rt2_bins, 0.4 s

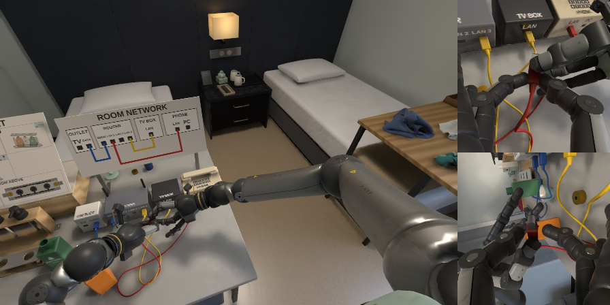R 564 76 904, 10 95 -29, -5 -28 -96, 20, tips 0 -20 145, 23 84 142, 0 18 147, -23 84 142. L 550 97 906, 62 -46 -63, -40 -88 25, 8, tips 0 13 144, 23 -86 142, 0 -12 146, -23 -78 144. Base. Camera 133 -27 1540, 70 -24 -68, -33 -95 0

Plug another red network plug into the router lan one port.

0 128 122 130 128 127 128 211 128 128 128 128 135 122 128 128 128 128 135 123 128 128 128 128 128 128 255 128 128 128 128 128 128 128 128 128 128 128 128 128 128 128
